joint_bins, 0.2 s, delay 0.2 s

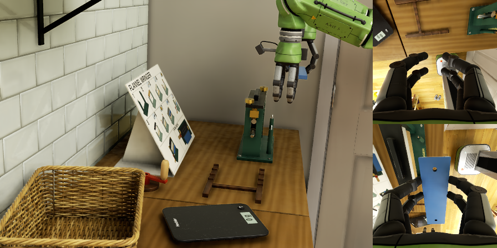R joints -12 28 76 11 117 152 -51, 592 -83 1202, 1 0 -100, -100 0 -1, 48, tips 18 -31 146, 18 33 146, -18 32 146, -18 -31 146. L joints -1 33 64 13 125 141 -152, 630 193 1162, 0 0 -100, -14 -99 0, 27, tips 19 22 147, 18 -22 146, -18 -22 146, -18 22 147. Torso joints 844. Base. Camera 665 1589 1442, 16 -95 -26, -98 -18 5

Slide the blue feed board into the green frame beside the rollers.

127 122 137 127 125 131 127 67 128 128 128 128 128 128 128 128 128 128 128 128 128 121 138 128 126 131 125 56 128 128 128 128 128 128 128 128 128 128 128 128 128 129 128 128
